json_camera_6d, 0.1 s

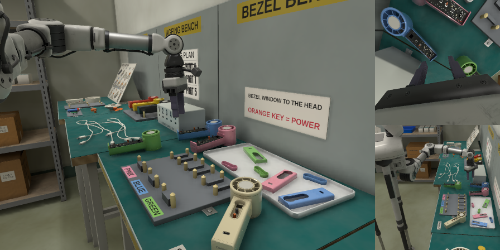R -31 -45 883, 9 97 23, -30 25 -92, 52. Base. Camera 290, -4 -97 -26
{"arm": {"position": [-0.031, -0.045, 0.883], "rotation": [0.951, -0.014, -0.309, -0.296, 0.247, -0.923], "gripper": 0.052}, "base": [0.000, 0.000, 0.000]}

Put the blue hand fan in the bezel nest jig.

{"arm": {"position": [0.018, -0.040, 0.907], "rotation": [0.993, -0.098, -0.062, -0.035, 0.252, -0.967], "gripper": 0.052}, "base": [0.000, 0.000, 0.000]}
